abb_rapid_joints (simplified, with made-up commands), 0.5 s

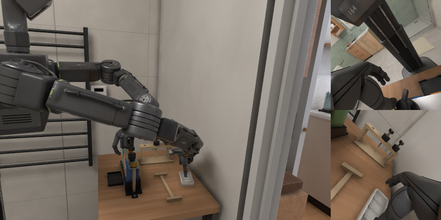R joints 74 24 -106 52 130 -34 -65, 632 -107 56, 8 2 -100, 38 92 5, 81, tips 13 -10 103, 20 89 104, 5 90 105, -8 34 55, -18 33 50. L joints 94 1 -113 81 137 -74 -104, 371 -80 175, 0 0 -100, 98 19 1, 36, tips 13 -15 104, 20 -64 105, 5 -64 105, -9 -33 55, -18 -33 50. Torso joints 786. Base. Camera 156 -821 517, 45 86 -23, 89 -45 4
T_ROB_R: MoveAbsJ [74.1,24.0,-105.7,52.4,129.9,-34.3,-65.3], v10, fine, tool0;
T_ROB_R: g_MoveTo 80.6;
T_ROB_R: Set_thumb [12.5,-10.3,103.1];
T_ROB_R: Set_index [19.6,89.1,104.3];
T_ROB_R: Set_middle [5.3,89.5,105.0];
T_ROB_R: Set_ring [-8.1,33.7,55.4];
T_ROB_R: Set_little [-17.7,32.6,49.8];
T_ROB_L: MoveAbsJ [94.3,0.5,-112.9,80.7,136.8,-73.6,-104.3], v10, fine, tool0;
T_ROB_L: g_MoveTo 36.0;
T_ROB_L: Set_thumb [12.8,-15.0,104.5];
T_ROB_L: Set_index [19.8,-63.6,105.1];
T_ROB_L: Set_middle [5.3,-63.7,105.0];
T_ROB_L: Set_ring [-8.5,-33.4,54.8];
T_ROB_L: Set_little [-18.2,-33.1,49.9];
Set_torso [785.9];
Set_base [0.0,0.0,0.0];

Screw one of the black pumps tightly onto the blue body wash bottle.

T_ROB_R: MoveAbsJ [74.2,23.8,-105.7,52.1,129.9,-34.5,-65.3], v10, fine, tool0;
T_ROB_R: Set_thumb [12.6,-10.4,103.0];
T_ROB_R: Set_index [19.6,89.7,103.7];
T_ROB_R: Set_little [-17.5,32.6,49.6];
T_ROB_L: MoveAbsJ [94.3,5.4,-113.0,81.8,135.9,-75.7,-107.0], v80, fine, tool0;
T_ROB_L: g_MoveTo 36.7;
T_ROB_L: Set_thumb [12.9,-14.3,104.9];
T_ROB_L: Set_index [19.9,-63.6,105.1];
T_ROB_L: Set_middle [5.2,-63.6,105.7];
T_ROB_L: Set_ring [-8.6,-33.4,54.4];
T_ROB_L: Set_little [-18.0,-33.1,50.0];
Set_torso [784.6];
